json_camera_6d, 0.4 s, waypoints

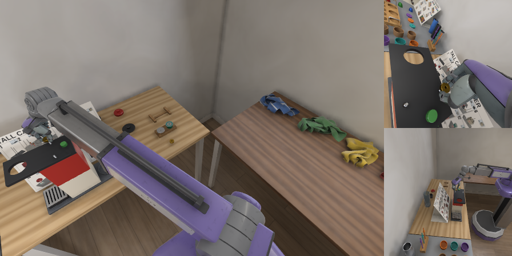R -574 39 722, -1 66 75, -98 -16 13, 18, tips 17 28 122, 24 62 123, 6 61 123, -8 29 64, -17 31 57. Base. Camera 894, 0 -66 -75
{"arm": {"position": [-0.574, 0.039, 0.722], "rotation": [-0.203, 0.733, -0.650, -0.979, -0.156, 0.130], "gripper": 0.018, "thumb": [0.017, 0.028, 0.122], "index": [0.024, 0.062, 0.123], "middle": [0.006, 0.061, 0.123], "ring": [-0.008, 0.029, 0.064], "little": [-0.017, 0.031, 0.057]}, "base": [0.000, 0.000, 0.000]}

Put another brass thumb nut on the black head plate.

{"arm": {"position": [-0.573, 0.044, 0.728], "rotation": [-0.211, 0.736, -0.643, -0.977, -0.161, 0.136], "gripper": 0.003, "thumb": [0.016, 0.046, 0.116], "index": [0.022, 0.052, 0.120], "middle": [0.006, 0.053, 0.119], "ring": [-0.008, 0.029, 0.064], "little": [-0.016, 0.031, 0.057]}, "base": [0.000, 0.000, 0.000]}
